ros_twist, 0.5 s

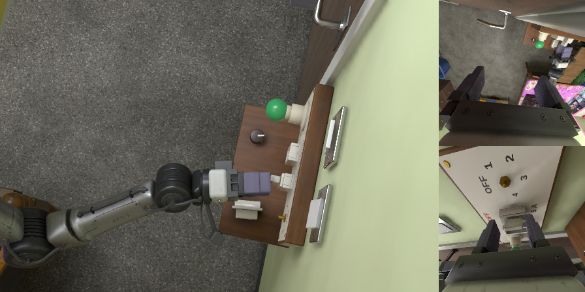R 615 -128 191, 97 25 0, 0 -1 -100, 50. L 607 165 511, 0 0 -100, 0 -100 0, 94. Camera 570 -274 1393, -4 17 -99, 98 21 -1

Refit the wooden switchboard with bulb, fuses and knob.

right_twist: {linear: {x: -0.039, y: -0.057, z: -0.050}, angular: {x: -0.89, y: -0.17, z: 0.70}}
right_gripper: {position: 0.071}
left_twist: {linear: {x: 0.000, y: 0.000, z: 0.000}, angular: {x: 0.00, y: 0.00, z: 0.00}}
left_gripper: {position: 0.094}
